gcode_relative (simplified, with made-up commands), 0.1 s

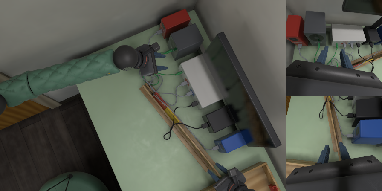R 632 -508 921, 26 52 -81, 90 -44 0, 32. L 926 -143 980, 41 -57 -71, -81 -58 0, 39. Base. Camera 597 -188 2133, 15 5 -99, 43 -90 2

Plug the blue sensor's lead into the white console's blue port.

T1 G91 G1 X-9.8 Y3.1 Z14.7
T2 G91 G1 X-0.4 Y0.0 Z0.3
